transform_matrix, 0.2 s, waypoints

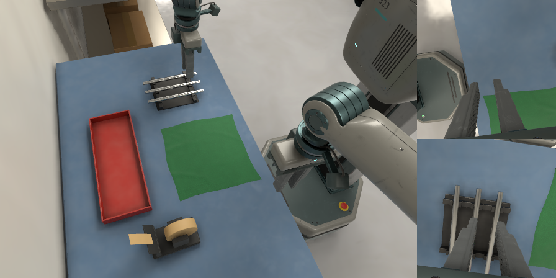R 585 -244 114, 0 0 -100, -1 100 0, 30. L 488 241 188, 0 0 -100, 100 0 0, 24. Base. Camera 757 425 756, -20 -51 -84, -95 30 5
right matrix: -1.000 -0.008 0.004 0.585 -0.008 1.000 -0.002 -0.244 -0.004 -0.002 -1.000 0.114; gripper: 0.030
left matrix: 0.002 1.000 -0.001 0.488 1.000 -0.002 0.003 0.241 0.003 -0.001 -1.000 0.188; gripper: 0.024
base: 0.000 0.000 0.000

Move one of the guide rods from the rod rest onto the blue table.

right matrix: -1.000 -0.008 0.004 0.596 -0.008 1.000 -0.001 -0.239 -0.004 -0.001 -1.000 0.103; gripper: 0.027
left matrix: 0.002 1.000 -0.001 0.489 1.000 -0.002 0.003 0.241 0.003 -0.001 -1.000 0.188
